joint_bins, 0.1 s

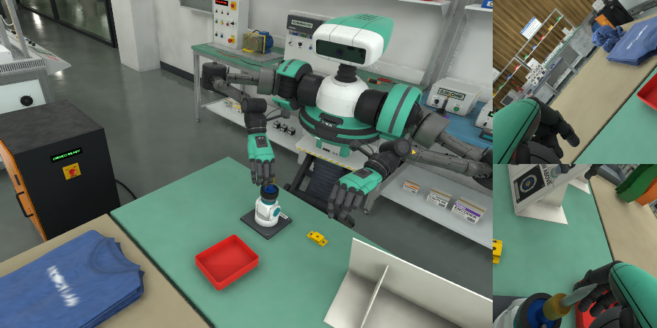R joints 103 55 -91 124 84 -57 20, 431 -58 187, -1 -1 -100, 61 79 -1, 44, tips 15 17 124, 21 76 125, 4 76 125, -12 77 122, -27 79 109. L joints 42 77 -30 136 47 -56 37, 490 208 227, 41 -1 -91, -85 37 -38, 19, tips 15 -23 124, 15 -71 125, 6 -43 74, -10 -40 66, -22 -40 59. Torso joints 252. Base. Camera 1130 368 763, -68 -48 -55, -60 80 5

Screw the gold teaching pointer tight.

128 125 129 136 122 127 139 118 128 128 128 128 129 128 128 128 128 128 128 128 128 128 128 128 127 128 128 128 127 128 51 128 128 128 128 128 128 128 128 128 128 128 128 128 128 128 128 128 128 128
